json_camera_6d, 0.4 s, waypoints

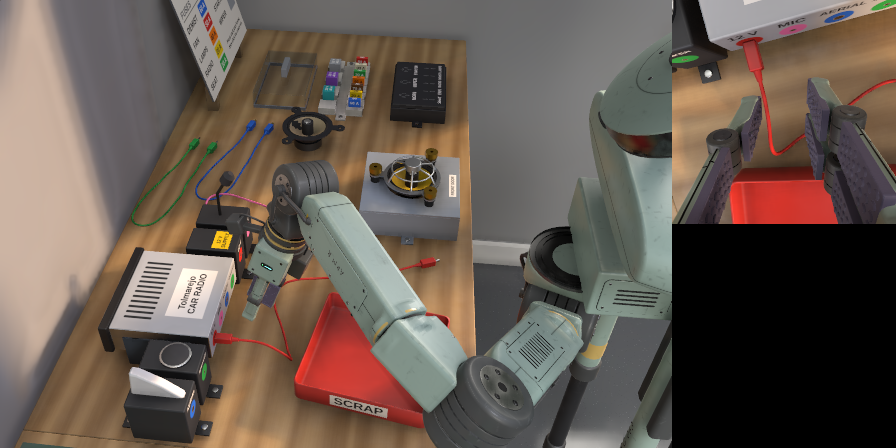R -122 119 1135, -33 69 65, 35 -55 76, 31. Base. Camera 960, 0 -75 -66
{"arm": {"position": [-0.122, 0.119, 1.135], "rotation": [-0.877, -0.476, 0.058, 0.349, -0.550, 0.759], "gripper": 0.031}, "base": [0.000, 0.000, 0.000]}

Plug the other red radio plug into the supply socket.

{"arm": {"position": [-0.050, 0.084, 1.164], "rotation": [-0.515, -0.760, 0.398, 0.748, -0.171, 0.641], "gripper": 0.032}, "base": [0.000, 0.000, 0.000]}
